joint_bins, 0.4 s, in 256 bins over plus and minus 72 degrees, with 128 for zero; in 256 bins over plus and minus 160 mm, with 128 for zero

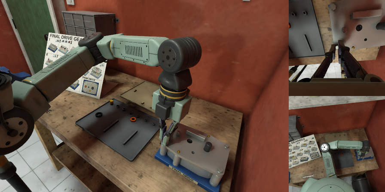R joints -41 104 74 115 70 98 -100, 616 -135 97, -1 0 -100, 38 -93 0, 6. Torso joints 614. Base. Camera 410 -372 432, 40 74 -54, 89 -46 4

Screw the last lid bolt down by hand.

128 127 128 128 129 128 217 1 129 128 128 128
